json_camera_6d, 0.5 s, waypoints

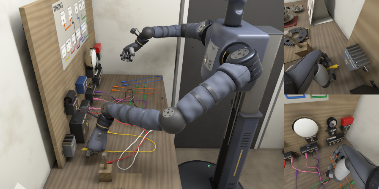R -102 -201 1415, -26 97 2, -72 -21 67, 10, tips 18 29 107, 18 65 108, 6 43 75, -10 40 66, -21 39 60. L -247 255 1030, -48 61 63, 0 -72 69, 1, tips 18 -35 106, 19 -56 108, 7 -45 62, -10 -43 56, -22 -41 51. Base. Camera 781, 1 -86 -51
{"right": {"position": [-0.102, -0.201, 1.415], "rotation": [-0.647, -0.161, -0.745, -0.716, -0.205, 0.667], "gripper": 0.010, "thumb": [0.018, 0.029, 0.107], "index": [0.018, 0.065, 0.108], "middle": [0.006, 0.043, 0.075], "ring": [-0.010, 0.040, 0.066], "little": [-0.021, 0.039, 0.060]}, "left": {"position": [-0.247, 0.255, 1.030], "rotation": [-0.877, -0.331, -0.347, 0.000, -0.723, 0.691], "gripper": 0.001, "thumb": [0.018, -0.035, 0.106], "index": [0.019, -0.056, 0.108], "middle": [0.007, -0.045, 0.062], "ring": [-0.010, -0.043, 0.056], "little": [-0.022, -0.041, 0.051]}, "base": [0.000, 0.000, 0.000]}

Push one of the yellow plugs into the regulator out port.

{"right": {"position": [-0.102, -0.200, 1.415], "rotation": [-0.647, -0.161, -0.745, -0.716, -0.205, 0.667], "gripper": 0.011, "thumb": [0.018, 0.029, 0.107], "index": [0.018, 0.065, 0.107], "middle": [0.006, 0.043, 0.074], "ring": [-0.010, 0.040, 0.066], "little": [-0.021, 0.039, 0.060]}, "left": {"position": [-0.268, 0.254, 1.028], "rotation": [-0.868, -0.290, -0.402, -0.074, -0.726, 0.684], "gripper": 0.000, "thumb": [0.017, -0.040, 0.104], "index": [0.020, -0.050, 0.105], "middle": [0.007, -0.044, 0.063], "ring": [-0.010, -0.043, 0.056], "little": [-0.021, -0.041, 0.051]}, "base": [0.000, 0.000, 0.000]}
